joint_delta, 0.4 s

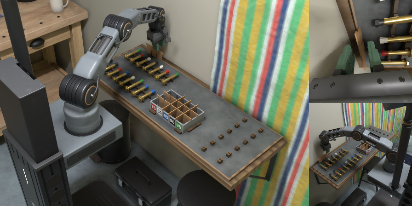R joints -20 59 52 -3 62 -68, 663 207 108, 13 -1 -99, -99 1 -13, 29. Torso joints 541. Base. Camera -535 -1077 1216, 51 56 -65, 74 -67 1

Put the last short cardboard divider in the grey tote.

R500514500500484502500 B500500500
